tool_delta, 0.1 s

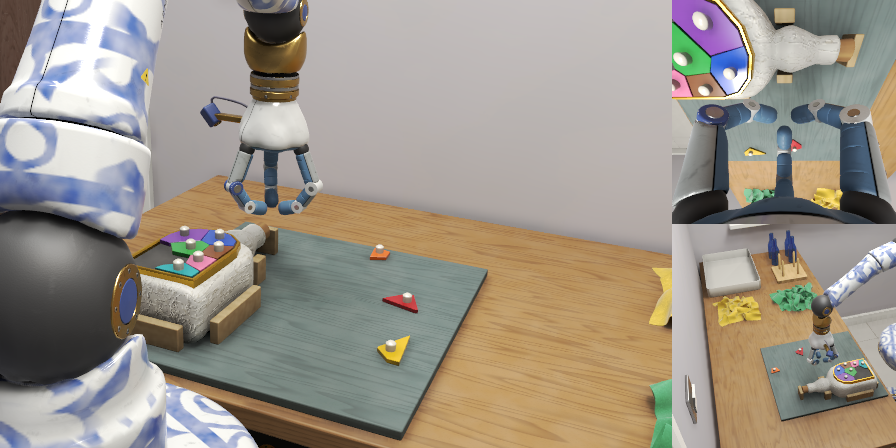R -67 338 900, -1 100 0, 79 0 61, 18, tips 0 -17 133, 15 9 132, -14 9 132. Base. Camera 456, 2 36 93, 100 -5 0

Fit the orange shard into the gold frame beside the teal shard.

R499560517499501483499t500500500i500500500m500500500 B500500500
